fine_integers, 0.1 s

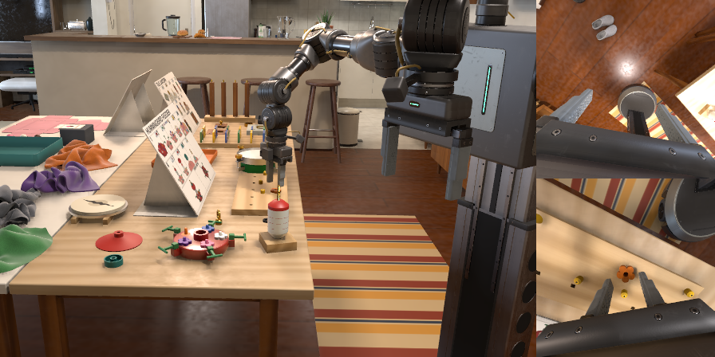R 213 -592 58, 0 -1 -100, -10 100 -1, 45. L 544 295 369, 0 0 -100, 0 -100 0, 110. Base. Camera 1104 793 597, -50 -81 -31, -85 52 2
21340,-59195,5811,1555,-31340,111,4544,54378,29515,36936,31407,0,-13,11000,0,0,0

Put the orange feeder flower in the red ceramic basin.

21160,-59250,4644,1292,-31389,-32,4545,54372,29520,36951,31406,-1,-17,11000,-7,-4,3
